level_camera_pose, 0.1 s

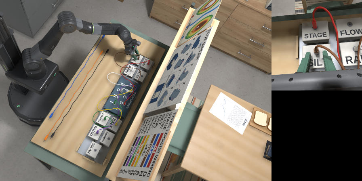R 259 1592 975, 52 82 -24, -42 0 -91, 30. Base. Camera 1667, 14 90 40, 99 -16 0
R565898494552582476458500409030 B500500500

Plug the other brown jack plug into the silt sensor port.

R565897494552582476458500409030
